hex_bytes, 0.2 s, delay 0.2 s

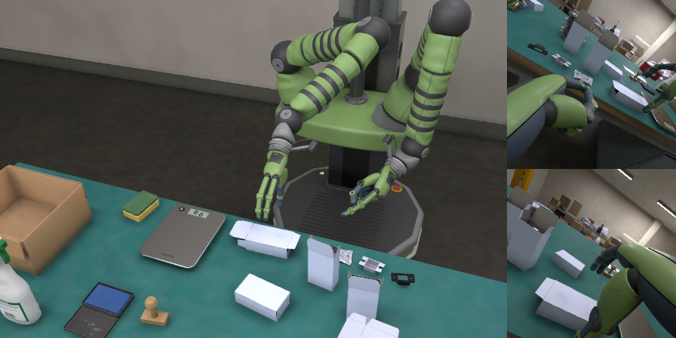R -7 944 1059, -16 89 -42, -33 -45 -83, 118, tips 15 -27 141, 23 109 144, 6 110 143. L 204 1002 1160, -88 46 6, 3 -6 100, 0, tips 35 -91 108, 30 -119 143, 5 -30 68. Camera 1040, -4 61 79, 100 6 0

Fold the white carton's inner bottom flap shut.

8037DC7B17E7804803000800800800800800800800800800800800800800800800FFF800800800800800800800800800
